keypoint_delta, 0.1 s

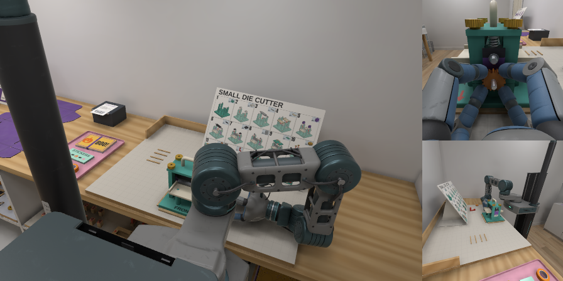R 53 633 703, -92 2 38, 28 71 65, 30, tips 0 -23 157, 26 0 158, 0 26 158, -24 0 158. Base. Camera 711, 2 52 85, 100 -5 0

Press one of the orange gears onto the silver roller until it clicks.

R505500498501503503498497498t500500500i499500500m500499500r501500500 B500500500
